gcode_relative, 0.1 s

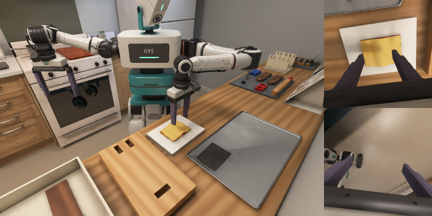R 317 -410 197, 0 0 -100, 0 -100 0, 128. L 374 151 96, 1 0 -100, 70 -72 1, 72. Base. Camera 1004 86 565, -84 -2 -55, -2 100 -1

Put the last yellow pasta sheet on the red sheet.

T2 G91 G1 X2.6 Y19.3 Z10.8 A0.3 B0.1 C0.0 S111.5
